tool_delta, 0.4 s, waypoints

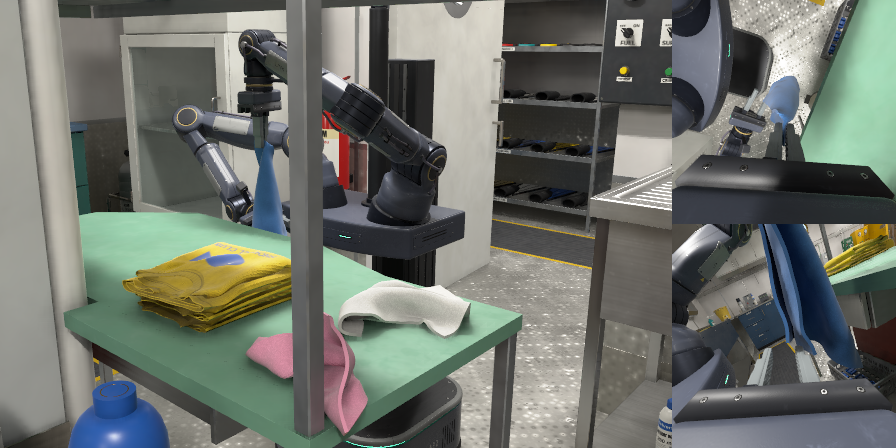R -140 453 1688, 56 2 -83, -79 33 -52, 32. L -177 230 1625, 0 100 0, -50 0 -86, 4. Base. Camera 1267, 0 26 97, 100 0 0

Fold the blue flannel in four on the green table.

R508500501 L500500500500500500496 B500500500
